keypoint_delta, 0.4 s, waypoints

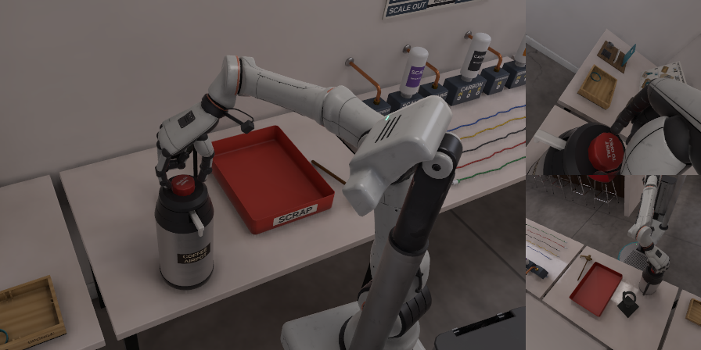R -130 870 926, -1 100 1, -93 0 -36, 41, tips 21 23 177, 21 109 178, 9 62 105, -14 57 93, -30 56 85. Base. Camera 1986, 5 67 74, 100 -7 0

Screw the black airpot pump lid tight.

R500503504480501518523501474t500500500i500500500m500499500r500500500l500500500 B500500500
